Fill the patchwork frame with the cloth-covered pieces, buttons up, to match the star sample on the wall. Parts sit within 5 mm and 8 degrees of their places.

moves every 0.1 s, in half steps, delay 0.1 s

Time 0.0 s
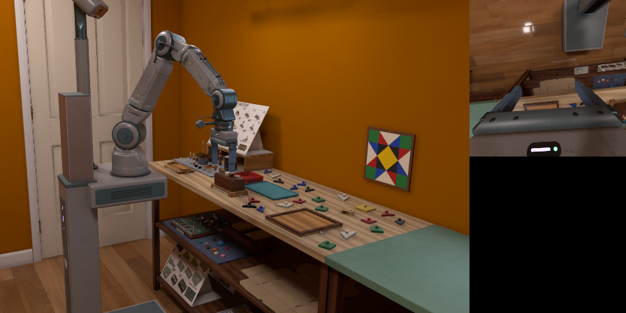C513 R496596625500600500450500586110e444494681

hold
B496500496
B487500485
B474501470
R494498495 B461502455
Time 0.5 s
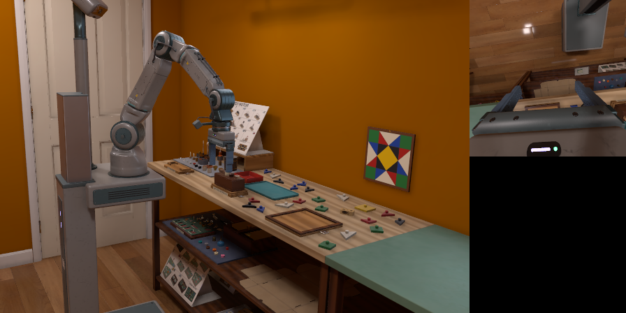C513 R490596618500600500453500588110e440494676

B450503445
B442503437
R498500499 B437504432
B435504429
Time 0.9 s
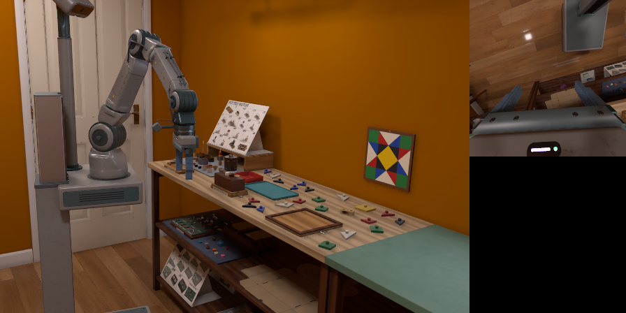C513 R455596590500600500470500595110e417494657

B437504431
B441504437
B449503444
R502500501 B458502455
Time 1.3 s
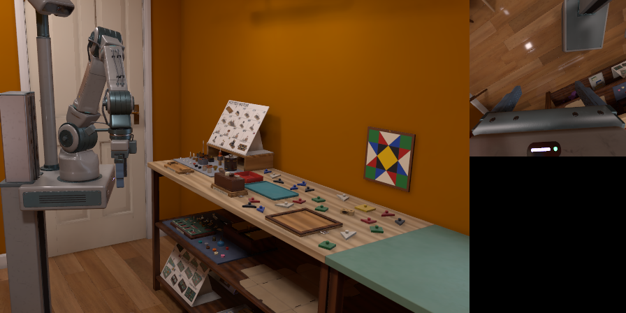C513 R413596568500600500489500599110e389494641

B470501469
R505500503 B483501483
B497500492
B511500487
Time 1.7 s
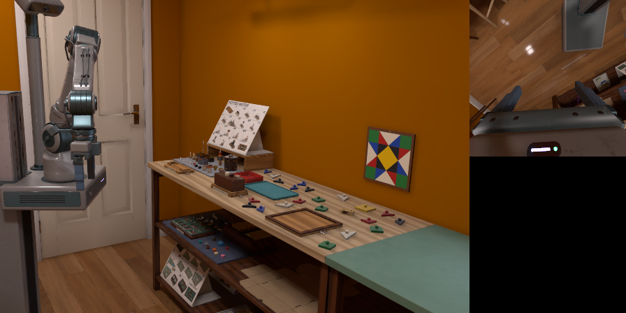C513 R398596563501600500495500600110e378494637

R504500501 B525500472
B537499454
R502502499 B548498439
R499502498 B556496430
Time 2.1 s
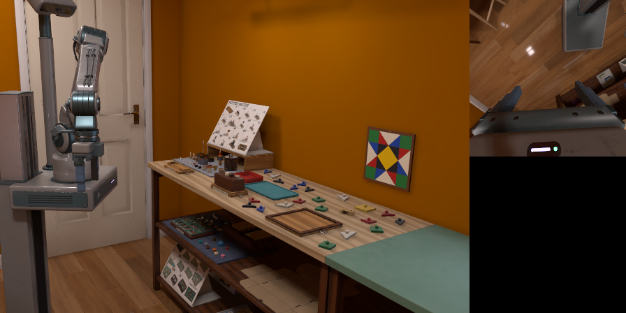C513 R401596557500600500506500600110e390494632

B561496426
R499500498 B563495425
B562496427
B558496431
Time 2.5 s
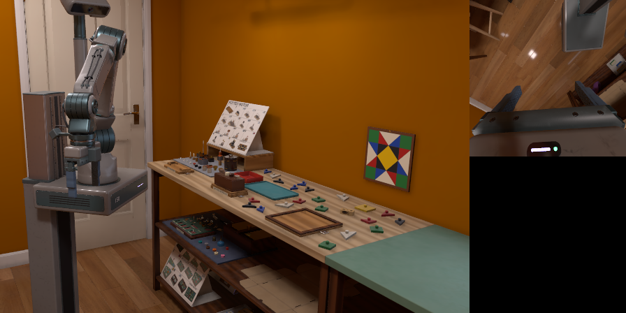C513 R403596544500600500525500597110e403494623

R500500500 B551497440
B542497451
B530498466
B516499483
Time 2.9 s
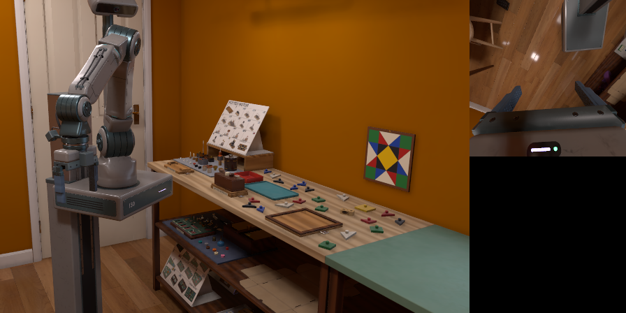C513 R402596533500600500541500591110e417494610

R501498502 B505499500
B503499511
B508499521
B513499530
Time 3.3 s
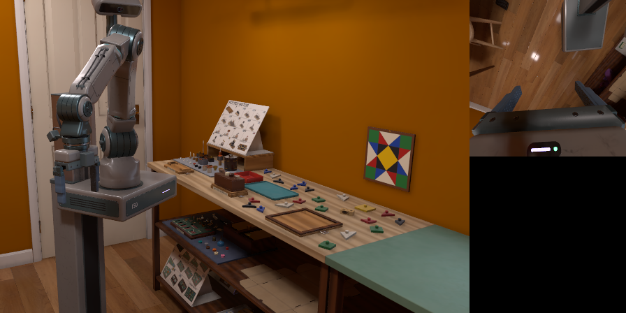C513 R405596532500600500541500591110e420494607

R504502499 B518500541
R502500501 B522500550
B526501558
B529501566
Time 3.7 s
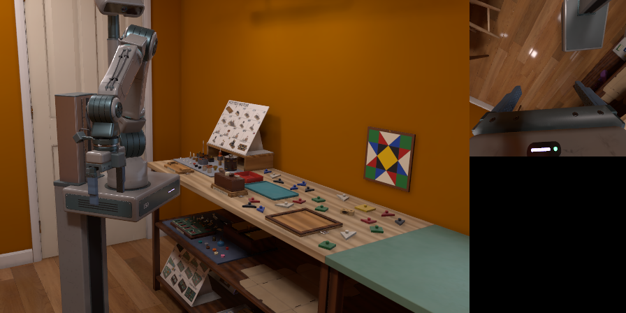C513 R430596532500600500528500596110e436494609

B532502574
B534502579
R502500501 B536503584
B538503586
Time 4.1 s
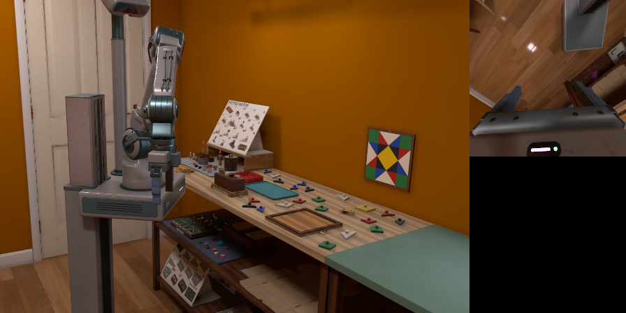C513 R464596538500600500510500599110e452494613

B539503588
B539503587
B538503586
B537503584
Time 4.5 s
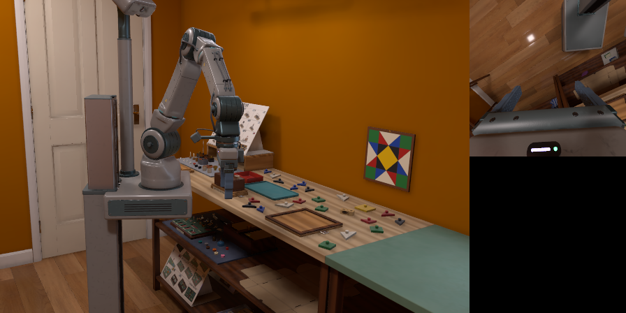C513 R510596557500600500483500598110e480494628

B536503580
B534503575
B531503568
B527503560
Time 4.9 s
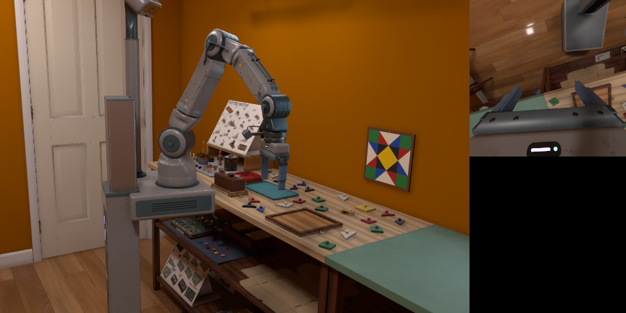C513 R542596582500600500461500592110e497494644

B524502551
R498500499 B520502542
B516502533
B512501524
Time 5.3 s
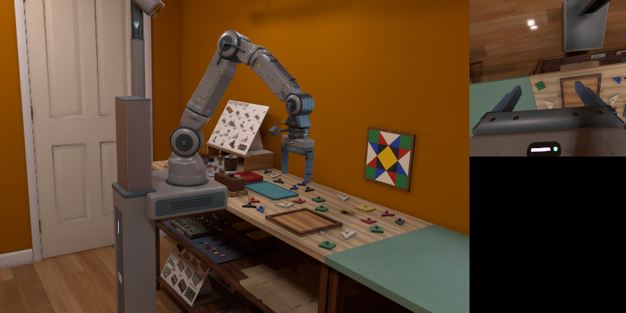C513 R558596600500600500449500586110e506494655

R499498498 B507501513
R499500496
hold
hold
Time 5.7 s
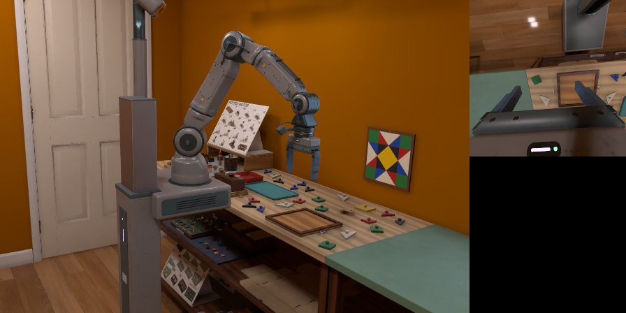C513 R561596602500600500447500585110e507494657

hold
B500500500
R500504500
R500518500e500518500
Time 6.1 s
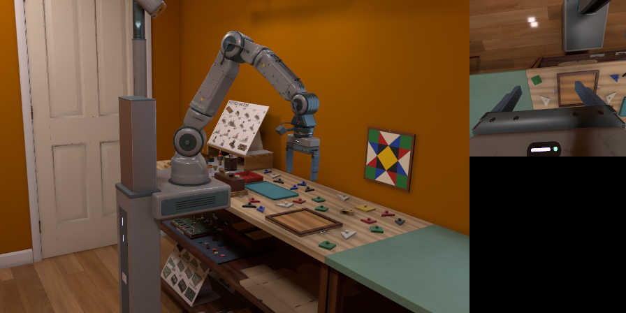C513 R561596603500600500447500585110e507494657

R500534500e498536501
R500546500e500546500
R500552500e504546499
R500552500e506546498
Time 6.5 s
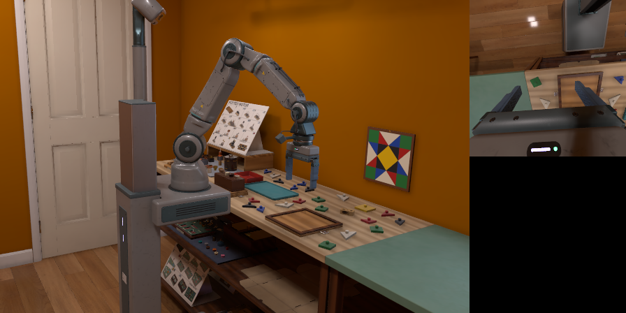C513 R561606603500600500447500585110e508503657

R500546500e502544499
R499540498e498542501
R498542501e500542500
R500540500e500540500
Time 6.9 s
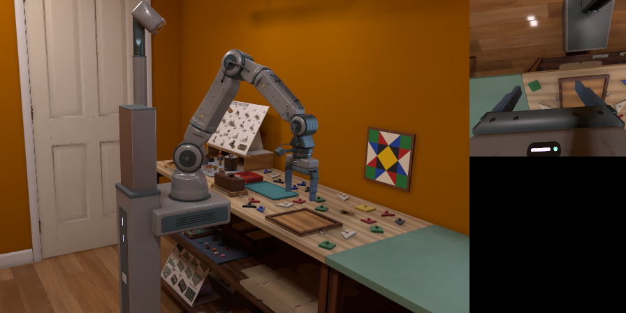C513 R561614602500600500447500585110e508510657

R500540500e500540500
R500532500e496540501
R500520500e492530502
hold
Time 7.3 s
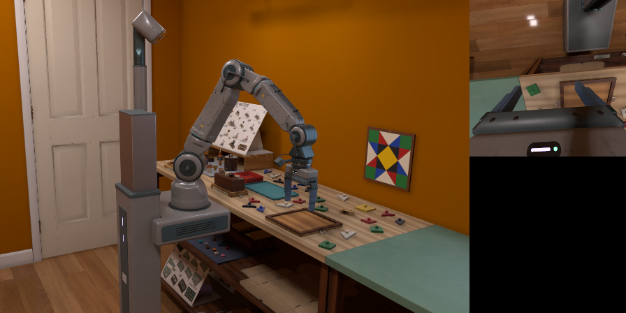C513 R561622603500600500447500585110e507520657

R500500500
hold
hold
hold
R504494501500500500460
